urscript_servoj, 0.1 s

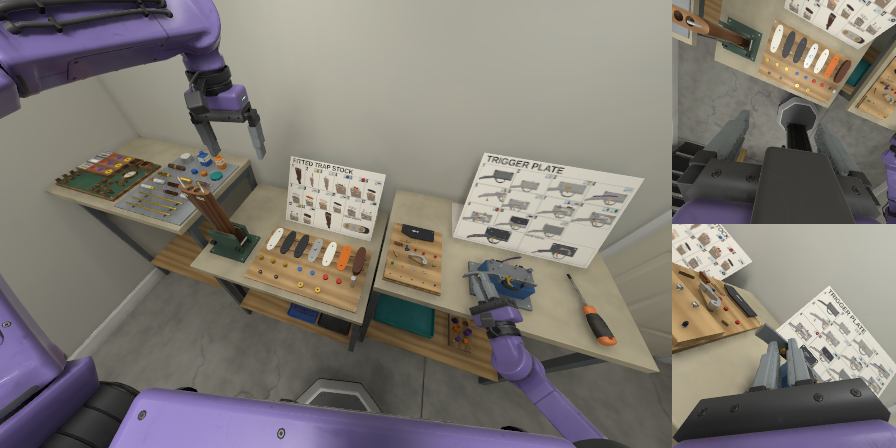R joints 133 129 6 119 86 -31 -84, 454 -371 942, 100 7 0, 4 -54 84, 14. L joints 151 25 28 76 0 -106 52, 544 263 1257, 0 0 -100, 0 -100 0, 94. Torso joints 818. Base. Camera 125 8 1529, 64 6 -76, 9 -100 0
servoj([2.3188, 2.2575, 0.1080, 2.0831, 1.5012, -0.5469, -1.4655]) # right
rq_move(218) # right
servoj([2.6425, 0.4300, 0.4943, 1.3276, 0.0000, -1.8430, 0.9071]) # left
rq_move(0) # left
set_torso([0.818])
set_base([0.000, 0.000, 0.0000])

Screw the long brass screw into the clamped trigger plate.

servoj([2.3249, 2.2736, 0.1125, 2.0793, 1.4796, -0.5260, -2.0570]) # right
rq_move(217) # right
servoj([2.6400, 0.4288, 0.4947, 1.3257, -0.0001, -1.8424, 0.9066]) # left
set_base([0.000, 0.000, -0.0001])
